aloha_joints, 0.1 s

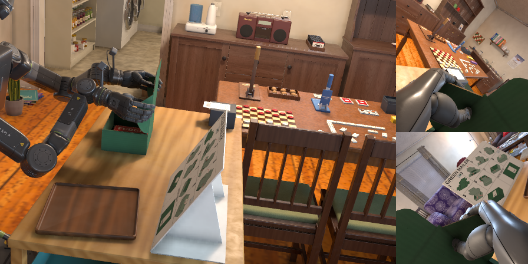R joints 62 0 -51 99 -32 -92 138, 637 10 189, 90 39 -18, 39 -92 0, 22, tips 15 29 124, 21 66 125, 4 66 125, -12 66 122, -28 68 109. L joints 53 43 -34 118 -3 -74 138, 636 261 190, 90 -39 -18, -40 -92 0, 23, tips 15 -28 125, 21 -66 126, 4 -66 125, -12 -66 121, -27 -68 109. Torso joints 182. Base. Camera 772 -1620 779, 2 93 -38, 99 2 12
[0.917, 0.749, -0.587, 2.061, -0.054, -1.296, 2.415, 0.24, 0.015, -0.028, 0.125, 0.021, -0.066, 0.126, 0.004, -0.066, 0.125, -0.012, -0.066, 0.121, -0.027, -0.068, 0.109, 1.080, 0.000, -0.897, 1.734, -0.551, -1.603, 2.405, 0.23, 0.015, 0.029, 0.124, 0.021, 0.066, 0.125, 0.004, 0.066, 0.125, -0.012, 0.066, 0.122, -0.028, 0.068, 0.109, 0.182, 0.000, 0.000, 0.000]

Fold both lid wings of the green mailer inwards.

[0.881, 0.836, -0.542, 2.056, 0.062, -1.146, 2.394, 0.43, 0.016, -0.017, 0.124, 0.021, -0.080, 0.125, 0.004, -0.078, 0.125, -0.012, -0.077, 0.121, -0.027, -0.078, 0.110, 1.052, 0.079, -0.861, 1.821, -0.452, -1.514, 2.360, 0.47, 0.015, 0.015, 0.124, 0.021, 0.081, 0.125, 0.004, 0.079, 0.125, -0.012, 0.077, 0.122, -0.028, 0.079, 0.109, 0.182, 0.000, 0.000, 0.000]
